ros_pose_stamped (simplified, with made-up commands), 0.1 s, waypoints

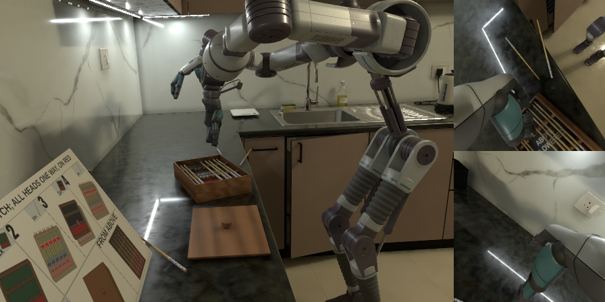R 677 -331 1066, 0 0 -100, 100 0 0, 119, tips 21 -14 152, 30 130 154, 6 130 154. L 633 17 928, 15 68 -72, -4 73 68, 3, tips 24 -41 133, 27 -75 135, 9 -54 92. Base. Camera 814 1361 1284, -16 -95 -28, -98 18 -4
right_pose: {position: {x: 0.6766, y: -0.3315, z: 1.0665}, orientation: {x: 0.707, y: 0.707, z: -0.001, w: 0.000}}
right_gripper: {position: 0.1190}
right_thumb: {thumb_x: 0.0213, thumb_y: -0.0136, thumb_z: 0.1519}
right_index: {index_x: 0.0299, index_y: 0.1297, index_z: 0.1536}
right_middle: {middle_x: 0.0057, middle_y: 0.1304, middle_z: 0.1545}
left_pose: {position: {x: 0.6328, y: 0.0172, z: 0.9277}, orientation: {x: 0.007, y: 0.926, z: 0.369, w: 0.077}}
left_gripper: {position: 0.0027}
left_thumb: {thumb_x: 0.0236, thumb_y: -0.0413, thumb_z: 0.1330}
left_index: {index_x: 0.0269, index_y: -0.0750, index_z: 0.1354}
left_middle: {middle_x: 0.0089, middle_y: -0.0539, middle_z: 0.0925}
base: {forward: 0.0000, left: 0.0000, turn_left: 0.000}

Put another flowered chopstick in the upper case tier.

right_pose: {position: {x: 0.6762, y: -0.3316, z: 1.0661}, orientation: {x: 0.707, y: 0.707, z: 0.000, w: 0.000}}
right_index: {index_x: 0.0300, index_y: 0.1295, index_z: 0.1536}
right_middle: {middle_x: 0.0057, middle_y: 0.1302, middle_z: 0.1545}
left_pose: {position: {x: 0.6047, y: 0.0020, z: 0.9227}, orientation: {x: -0.142, y: 0.931, z: 0.325, w: 0.090}}
left_thumb: {thumb_x: 0.0236, thumb_y: -0.0414, thumb_z: 0.1330}
left_middle: {middle_x: 0.0089, middle_y: -0.0542, middle_z: 0.0920}
base: {forward: 0.0001, left: 0.0003, turn_left: 0.001}
